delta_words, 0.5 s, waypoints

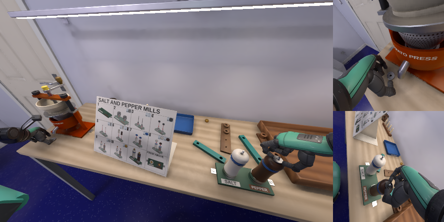R 353 357 192, 1 100 -1, -60 1 80, 12, tips 17 28 107, 18 64 108, 7 45 63, -10 43 56, -22 42 51. L -661 496 406, 20 96 22, 74 0 -67, 24, tips 16 -20 107, 17 -74 108, 6 -43 74, -10 -40 66, -22 -39 60. Base. Camera 508, -1 60 80, 100 2 0

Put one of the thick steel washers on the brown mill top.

R right 1 up 12 away 3 open 10t499492500i499509500m500499504r500499502l500499503 L right 4 down 11 away 2 tipaway 0 open 1t500501500i500500499m499500500r500500500l500501499 B500500500
